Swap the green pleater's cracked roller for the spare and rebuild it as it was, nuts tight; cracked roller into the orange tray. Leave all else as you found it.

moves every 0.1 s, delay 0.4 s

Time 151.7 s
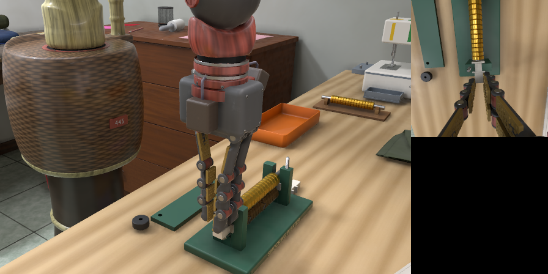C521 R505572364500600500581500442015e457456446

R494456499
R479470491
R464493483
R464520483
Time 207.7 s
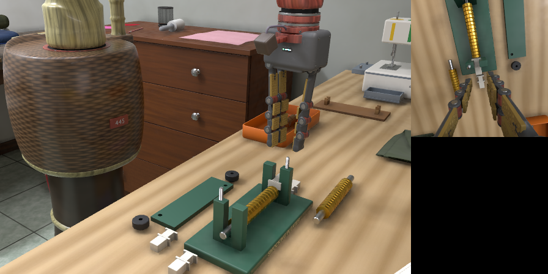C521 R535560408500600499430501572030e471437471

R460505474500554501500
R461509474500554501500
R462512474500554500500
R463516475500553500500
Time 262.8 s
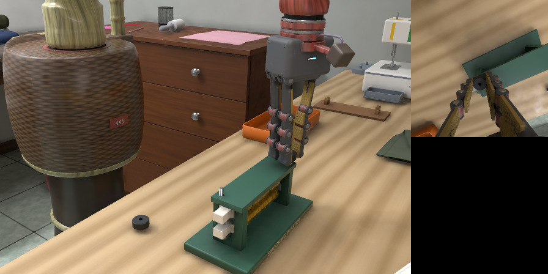C521 R535564399499600500415500447025e472442466

R499500501500556500500
R499500501499557500500
R499500501499557500500
R499500501500558500500
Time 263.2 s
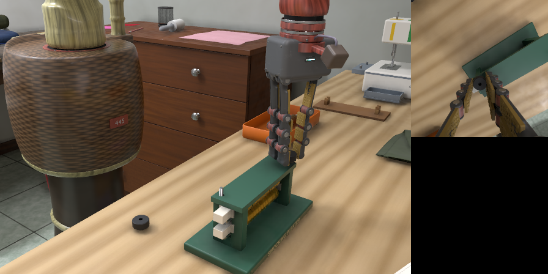C521 R535564399499600500405500467025e472443466

R499500501500558500500
R499500501500557500500
R499500501500557500500
R499500501500557500500
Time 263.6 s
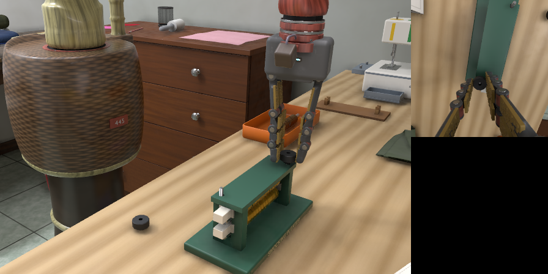C521 R535564399500600500412500548025e472443466

R499500501500557500500
R499500501500557500500
R500500501500558500500
R500500501500558501500
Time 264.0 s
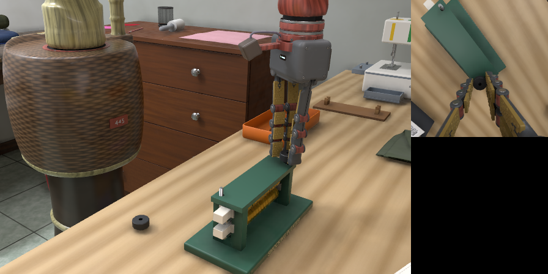C521 R535564399500600500477500597025e471443466

R500500501500557501500
R500500501499557500500
R500500501499557500500
R500500501499557500500
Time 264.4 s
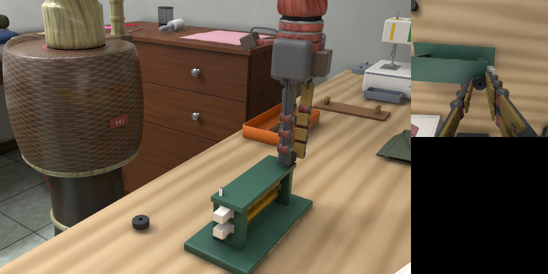C521 R535564399500600500557500582025e471443466

R500500501499558500500
R500500501499558500500
R500500501500557500500
R500500501500557500500
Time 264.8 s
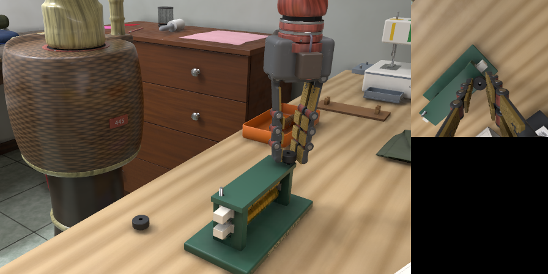C521 R535564399500600500599500513025e471443466

R500500501500557500500
R500500501500557500500
R500500500500558501500
R500500500500558501500
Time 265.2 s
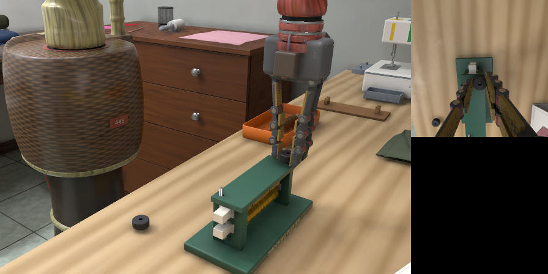C521 R535564399500600500576500435025e471443466

R500500500499557500500
R500500500499553500510
R499500500500536500500
R499500500500513500500
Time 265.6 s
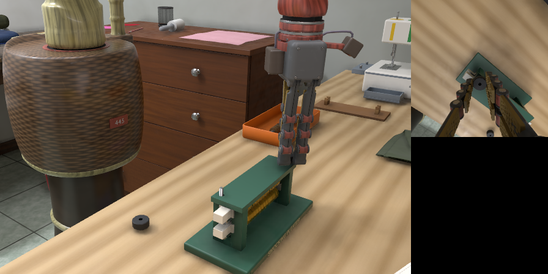C521 R535564400500600500502500400025e471443466

R499500501499482500500
R499497501499457499500
R499496501500446499500
R499497501500443500500
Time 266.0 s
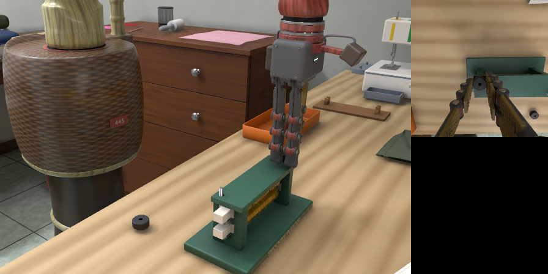C521 R535565399500600501443501418028e472443466

R499499501500443500500
R499499500501443500500
R499498500501443500500
R499498500500444499500
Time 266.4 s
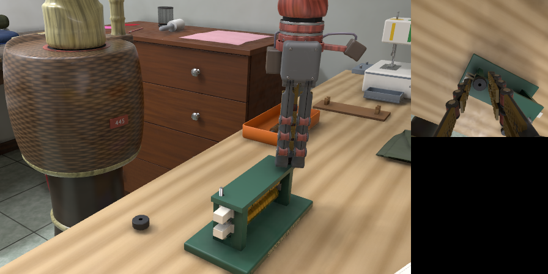C521 R535565399500600500501500400035e471443466

R498498501500444499500
R498498501500443500500
R499498500500443500500
R500498500501443500500
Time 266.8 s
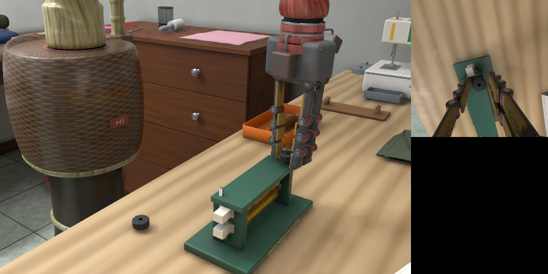C521 R535565399500600500575500434035e472443466

R499498500501444500500
R499498500500444499500
R498498501500443499500
R499498501500443500500
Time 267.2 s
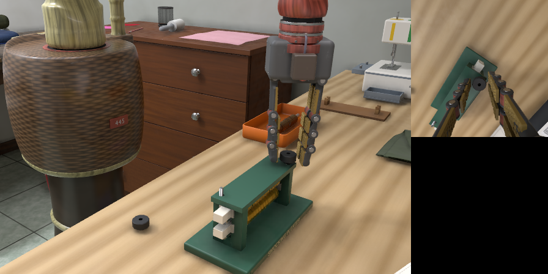C521 R535565399500600500599500512035e471443466

R499498501500443500500
R500498500500443500500
R499498500500444500500
R499498501500444499500
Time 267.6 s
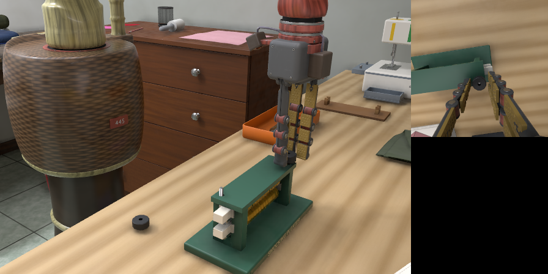C521 R535565399500600500558500582035e471443466

R499499501501443499500
R499498501500443500500
R499498500500443500500
R499498501500444500500
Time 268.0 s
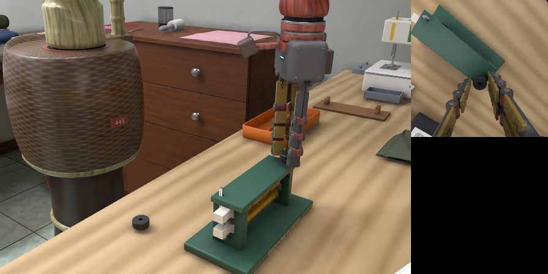C521 R535565399500600500478500598035e471443466

R499498501500444499500
R499498501500443499486
R499498501500443500500
R499498501500447500500
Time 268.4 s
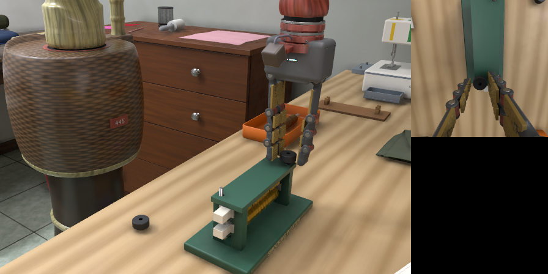C521 R535565399500600500413500549035e471443466

R499499501501467500500
R499498500501488500500
R499498500
R500498500499500499492
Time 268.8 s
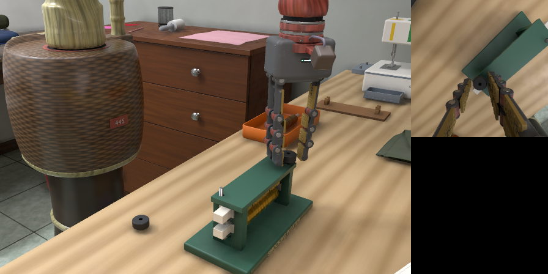C521 R535565399500600500405500468035e471443466

Re505503496
hold
R500498500500501500504
hold
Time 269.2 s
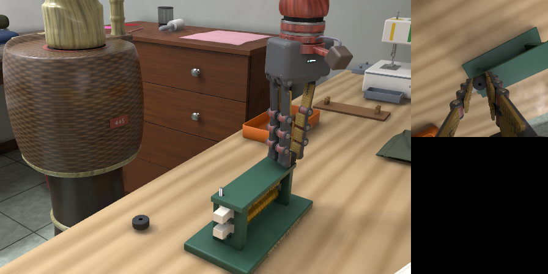C521 R535565399499600501413500450026e472444466

hold
R500498500500523500500
R500498500500546500500
R500498500499556500500
R499498500499558500500
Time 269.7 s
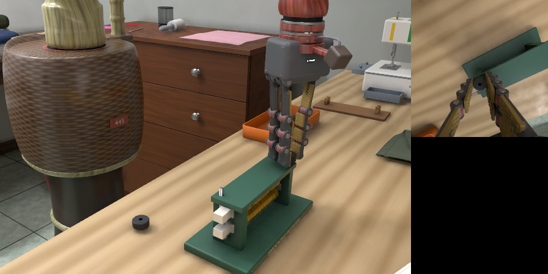C521 R535565399500600500413500450025e472443466

R499498500500558500500
R499498500500558500500
R499498501499557500500
R499498501500556501500
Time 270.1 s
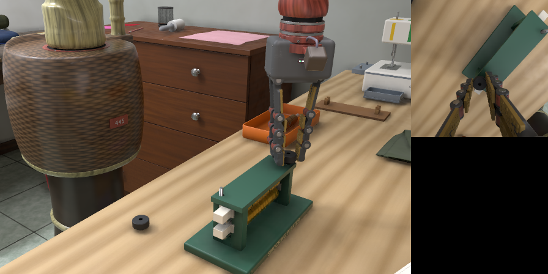C521 R535565399500600500400500501025e472443466

R499498501500556500500
R499498501500557500500
R499498501500557500500
R499498501500557500500
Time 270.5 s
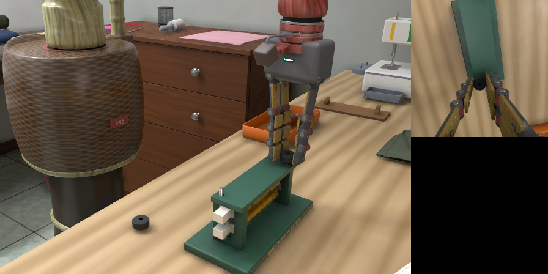C521 R535565399500600500434500576025e471443466

R499498501500557500500
R499498501500557501500
R499498501500556501500
R500498501499556501500
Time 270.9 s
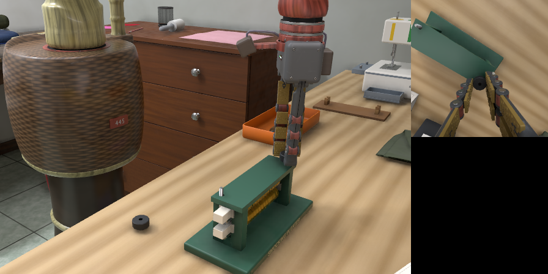C521 R535565399500600500512500599025e471443466

R500498501499557500500
R500498501499557500500
R500498501500557500500
R500498501500557500500
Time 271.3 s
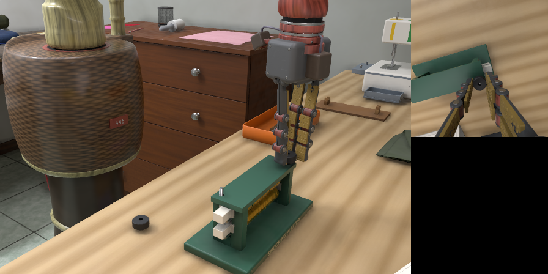C521 R535565399500600501582500558025e471443466

R500499501500556500500
R500499501500556500500
R500499501500557501500
R500499501500557501500
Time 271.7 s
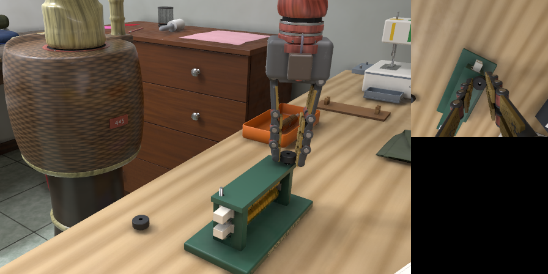C521 R535565399500600500598500478025e471443466

R500499501499557500500
R500499501499557500500
R500499501500556500500
R500499500500553500510
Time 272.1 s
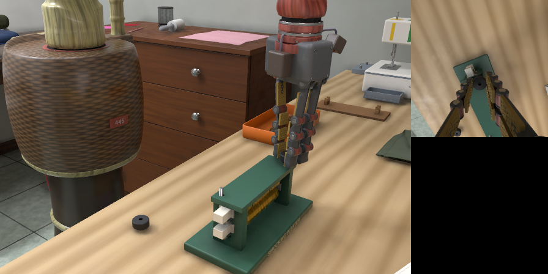C521 R535565399500600500549500413025e471443466

R500499500499536500500
R500499500499512500500
R500498500500481500500
R500498501500456500500
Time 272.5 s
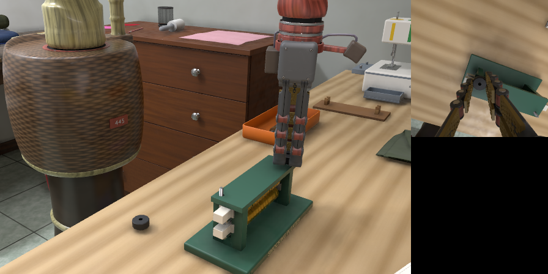C521 R535565399500600500468500405025e471443466

R499498501500445500500
R498498501500443500500
R498498501501443499500
R498498501501444499500
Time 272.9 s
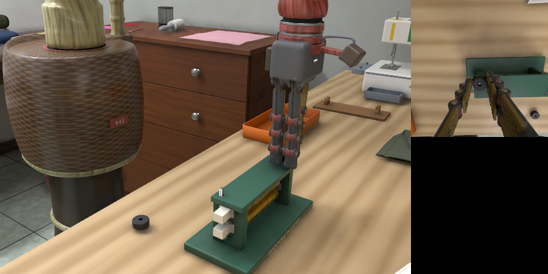C521 R535565399500600500450500413033e472443466

R499498500500444500500
R499498500500443500500
R499499501500443500500
R499499500500443499500
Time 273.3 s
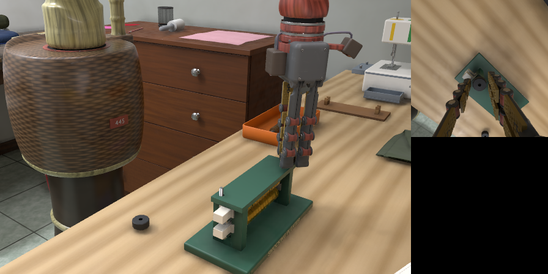C521 R535565400500600500530500405035e471443466

R499498500501443499500
R499498500501444500500
R499498501500444500500
R499498501500443500500
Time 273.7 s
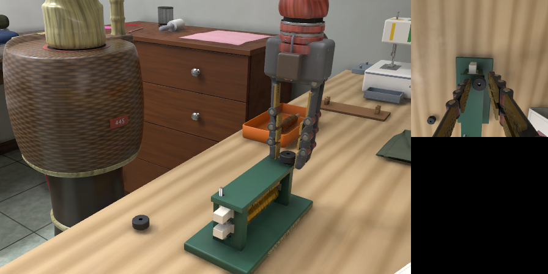C521 R535565399500600500591500458035e471443466

R499498501500443499500
R499498500500443499500
R499499500500444500500
R499498500500444500500
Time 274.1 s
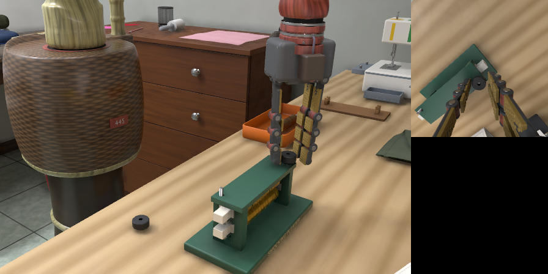C521 R535565399500600500592500539035e471443466

R499499501500443500500
R499498501500443500500
R499498501500443500500
R499498501501444499500
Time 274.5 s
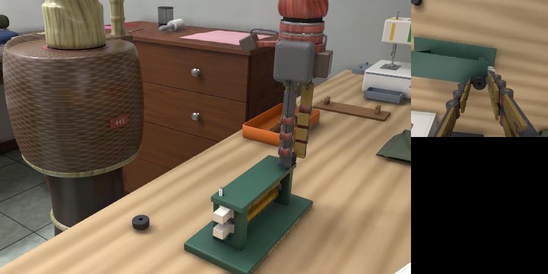C521 R535565399500600500532500595035e471443466

R499499501501444499500
R499499500500443500500
R499498500500443500500
R499498501500443499486
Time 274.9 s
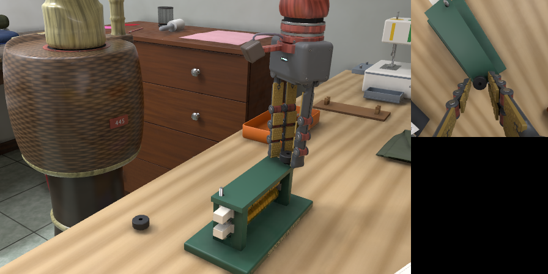C521 R535565399500600500451500587035e472443466

R499498501500443499500
R499498501500447500500
R499498501500467500500
R499499501500488500500
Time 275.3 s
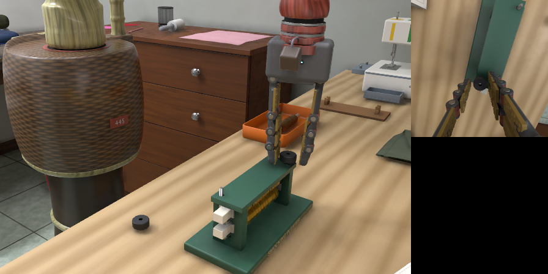C521 R535565399499600500402499522035e472444466

hold
hold
hold
hold
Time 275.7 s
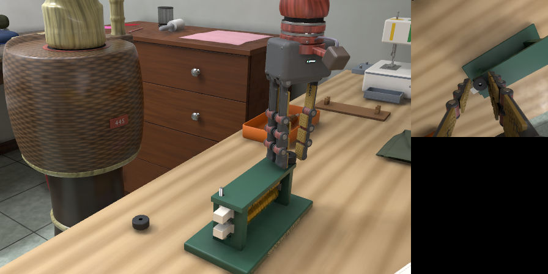C521 R535565399500600500411500454034e472443466

R499498501500500500493
R499498501500504500504
R499498501500523500500
R500498501500544500500
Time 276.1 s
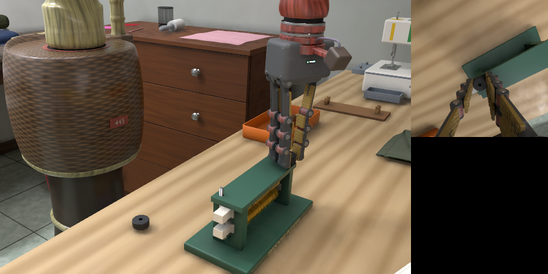C521 R535565399499600500412499452025e472444466

R500498501500554500500
R500498501500556500500
R500498501500557500500
R500498501499557500500
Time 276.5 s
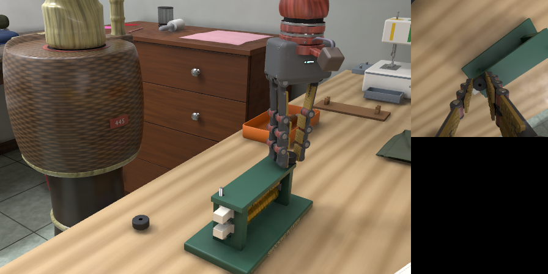C521 R535565399500600500404500474025e472444466

R500498501499556500500
R500498501500556500500
R501498501500557500500
R501498501500557500500
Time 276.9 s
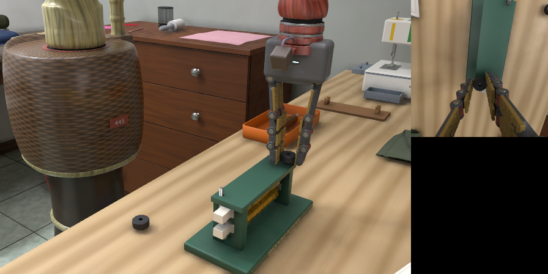C521 R535565399500600500415500553025e471444466

R501498501500556500500
R501498501500556500500
R501498501499557500500
R501498501499557500500
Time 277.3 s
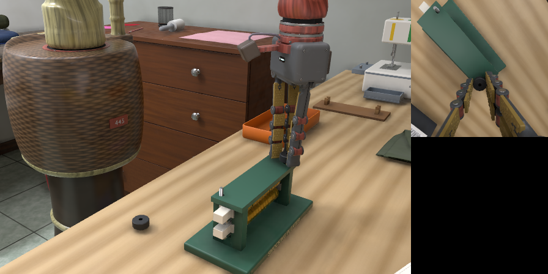C521 R535565399499600500482500598025e471444466

R501498501499556500500
R501498500499556500500
R501498500499557500500
R501498500499557500500
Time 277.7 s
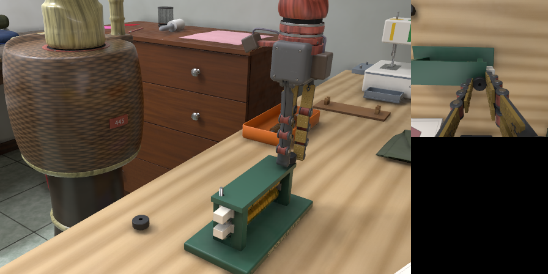C521 R535565399499600500561500579025e472444466

R501498500499556500500
R501498500499556500500
R501498500499556501500
R500498500499557501500
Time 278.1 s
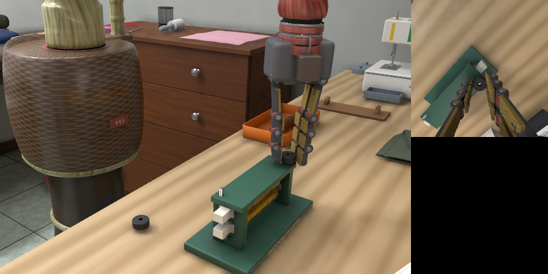C521 R535565399500600501600500508025e472444466

R500498500499557500500
R500498500499556500500
R500498500499556500500
R500498500499557500500
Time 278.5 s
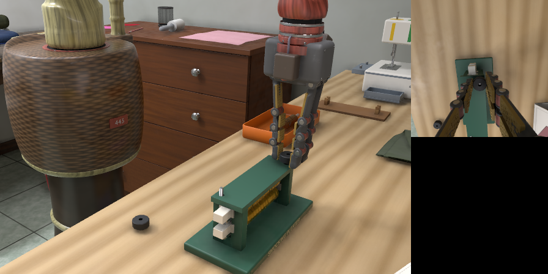C521 R535565400500600500574501432025e472444466

R500498500499557500500
R500498500499553500510
R500498500499535500500
R499498501499512500500
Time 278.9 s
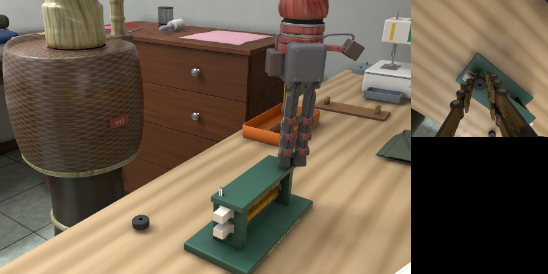C521 R535565399500600500499500400025e472444466

R499498501500481500500
R499498501500456500500
R499498500500445500500
R499498501500443499500
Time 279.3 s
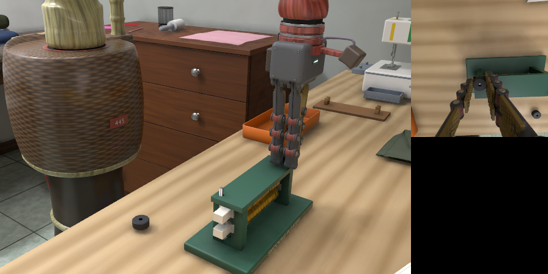C521 R535565399500600500441500419026e471444466

R499498501500443499500
R498498500500444500500
R498498500500444500500
R499498500501443500500
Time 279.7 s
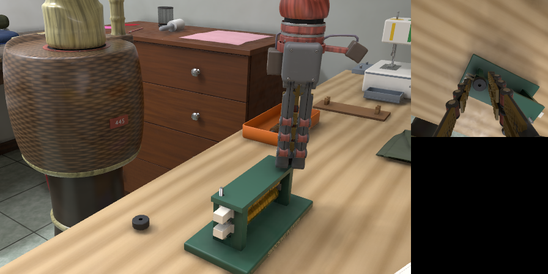C521 R535565399500600500499500400035e472444466

R499498501501443500500
R499498501500443499500
R499498501500444499500
R499498500500444500500
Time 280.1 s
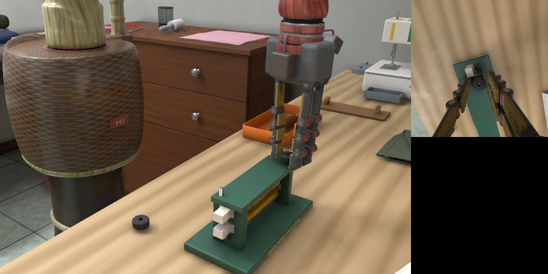C521 R535565399500600500574500432035e471444466

R499498500500443500500
R499499500500443500500
R499498500500443500500
R499498501501443500500
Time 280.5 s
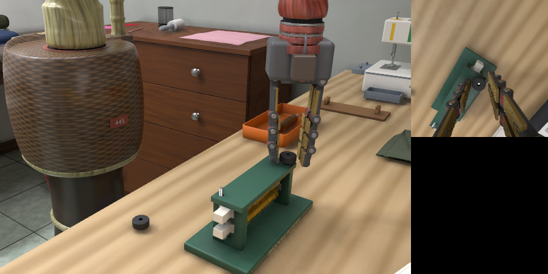C521 R535565399500600500600500509035e471443466

R499498501501444500500
R499498501500444499500
R499498501500443499500
R499498501500443500500
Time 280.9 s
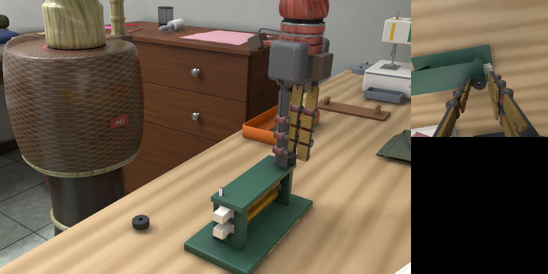C521 R535565399500600500559500581035e471444466

R499498500500444500500
R499498500500444499500
R499498501501443499500
R499498501500443500500
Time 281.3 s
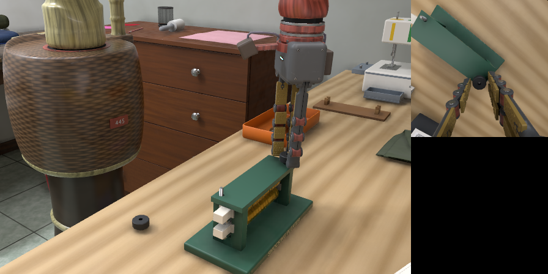C521 R535565399500600500480500598035e471444466

R499498500500443500500
R499498501500443500486
R499498501500444499500
R499498501500448499500
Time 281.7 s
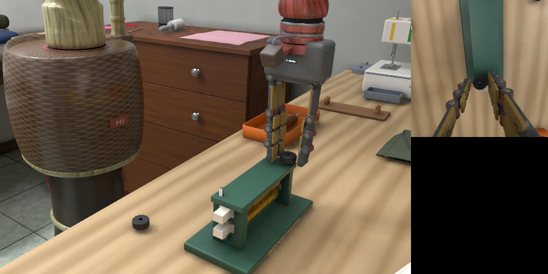C521 R535565399500600500414500551035e471444466

R499498501500467500500
R499498501500487500500
hold
Re506503494
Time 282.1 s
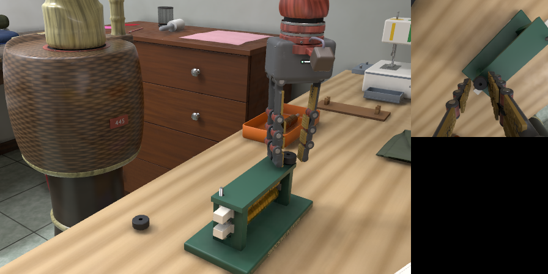C521 R535565399500600500404500471035e471444466

hold
hold
R500498501500500500493
R500498501500500500504
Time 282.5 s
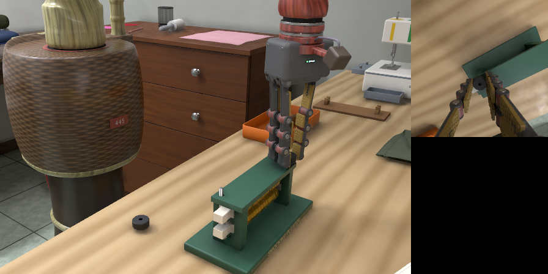C521 R535565399500600500412500452026e471443466

hold
R500498501500504500500
R500498501500524500500
R500498501500545500500
R500498501500555500500
R500498501500557500500
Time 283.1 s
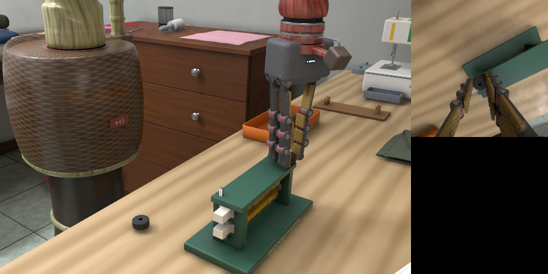C521 R535565399500600500412500452026e472443466

R500498501499557500500
R500498501499557501500
R500498501500557500500
R500498501500557500500
